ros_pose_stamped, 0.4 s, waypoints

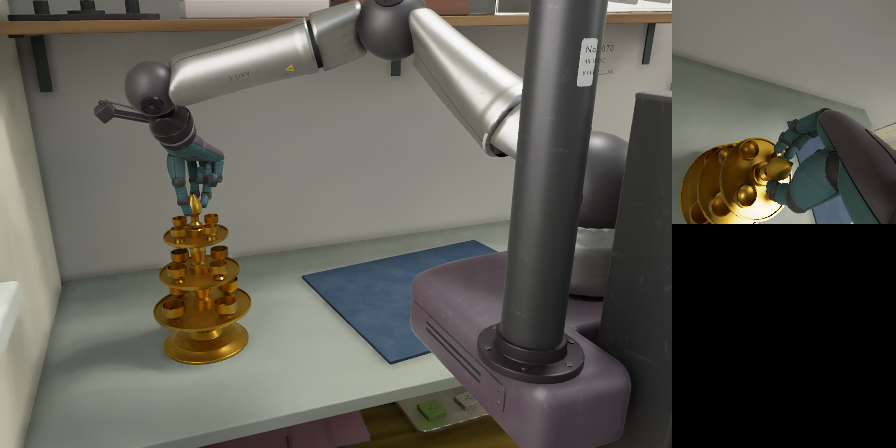R 560 379 272, 0 0 -100, 85 -53 0, 31, tips 14 23 124, 24 68 125, 6 70 126, -9 41 58, -22 40 52. Base. Camera -417 456 569, 89 -31 -34, -33 -94 -1
pose: {position: {x: 0.5602, y: 0.3788, z: 0.2716}, orientation: {x: 0.875, y: 0.485, z: -0.001, w: 0.002}}
gripper: {position: 0.0311}
thumb: {thumb_x: 0.0144, thumb_y: 0.0230, thumb_z: 0.1244}
index: {index_x: 0.0239, index_y: 0.0684, index_z: 0.1253}
middle: {middle_x: 0.0063, middle_y: 0.0699, middle_z: 0.1255}
ring: {ring_x: -0.0094, ring_y: 0.0408, ring_z: 0.0576}
little: {little_x: -0.0219, little_y: 0.0400, little_z: 0.0521}
base: {forward: 0.0000, left: 0.0000, turn_left: 0.000}

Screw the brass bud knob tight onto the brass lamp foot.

pose: {position: {x: 0.5591, y: 0.3796, z: 0.2717}, orientation: {x: 0.555, y: 0.832, z: -0.001, w: -0.001}}
thumb: {thumb_x: 0.0148, thumb_y: 0.0239, thumb_z: 0.1244}
index: {index_x: 0.0239, index_y: 0.0687, index_z: 0.1253}
middle: {middle_x: 0.0063, middle_y: 0.0701, middle_z: 0.1255}
ring: {ring_x: -0.0104, ring_y: 0.0411, ring_z: 0.0645}
little: {little_x: -0.0208, little_y: 0.0377, little_z: 0.0572}
base: {forward: -0.0001, left: 0.0002, turn_left: 0.000}
